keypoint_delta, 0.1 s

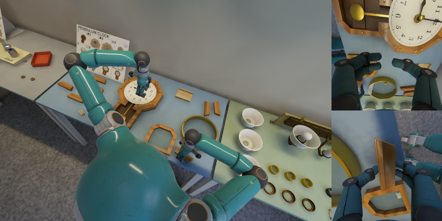R 164 870 299, -1 100 0, -62 -1 -78, 31, tips 0 -25 145, 12 24 146, -12 24 147. L -74 704 608, 1 100 1, 38 -1 93, 20, tips 0 19 129, 12 -18 131, -12 -18 131. Base. Camera 907, 6 82 57, 100 -7 0

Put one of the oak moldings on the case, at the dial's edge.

R500465501490499488509500511t500527488i500480492m500479493 L500500500502500504498500496t500500501i500500500m500499500 B500500500
